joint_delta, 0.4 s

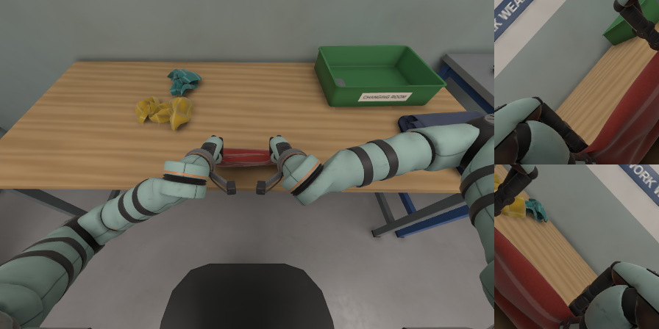R joints 79 50 -85 134 48 -107 135, 453 -71 110, 34 5 -94, 93 13 34, 1, tips 10 29 106, 14 42 105, 4 43 105. L joints 38 31 -44 133 36 -113 92, 454 75 109, 34 -5 -94, -93 13 -34, 0, tips 12 -27 106, 15 -40 105, 2 -39 106. Torso joints 223. Base. Head 0 48. Camera 148 0 533, 55 0 -84, 0 -100 0

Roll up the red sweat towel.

R482484492500572507499499t504522492i503487495m500494497 L461472502500582423521499t503477492i502511495m502507496 B500500500 E500500
